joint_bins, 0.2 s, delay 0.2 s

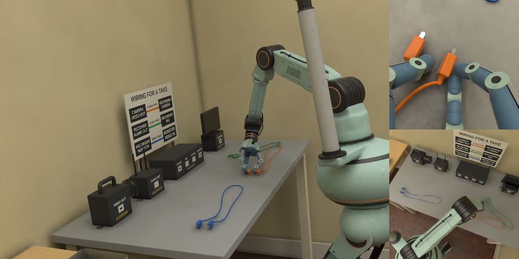R joints 9 53 96 42 62 -69, 407 76 16, -32 63 -71, 90 44 -1, 17, tips 0 -34 147, 8 4 147, -5 4 146. Torso joints 280. Base. Camera -801 1381 587, 75 -64 -20, -66 -74 -12

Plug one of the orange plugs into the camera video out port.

128 128 128 128 128 128 25 128 138 130 128 128 128 126 129 129 128 128 128 128
